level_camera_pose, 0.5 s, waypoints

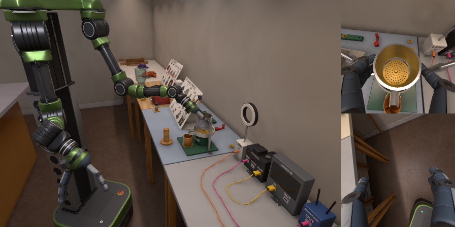R -295 545 527, 24 86 -45, -97 19 -15, 126, tips 0 -75 146, 12 74 147, -12 74 147. L 196 560 1121, 69 70 20, 28 0 -96, 84, tips 0 49 145, 12 -51 146, -12 -52 146. Base. Camera 745, 0 43 90, 100 0 0
R426636382524586455403519485126t500500500i500500500m500500500 L549640530569570520528500404084t500500500i500500500m500500500 B500500500

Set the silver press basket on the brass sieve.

L549642530569570520528500404069t500476498i500522499m500520499
